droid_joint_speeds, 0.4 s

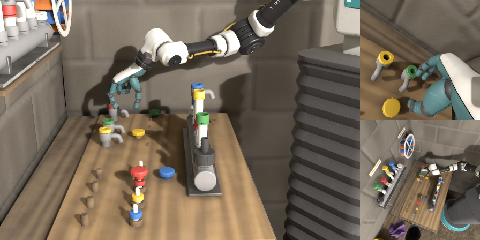R joints -2 48 92 21 -62 49, 425 -556 121, 0 0 -100, 76 -65 0, 49, tips 15 15 124, 23 78 125, 6 79 125, -10 40 66, -21 39 60. Torso joints 447. Base. Camera 1090 665 552, -55 -77 -33, -81 58 0

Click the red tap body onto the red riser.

[0.03, 0.25, -0.53, 0.44, 0.45, -0.35, 0.50, 0.000, 0.000, 0.000, 0.000, 0.000, 0.000, 0.000, 0.000, 0.000, 0.000, 0.000, 0.000, 0.000, 0.000, 0.000, 0.000, 0.000, 0.000, 0.000]
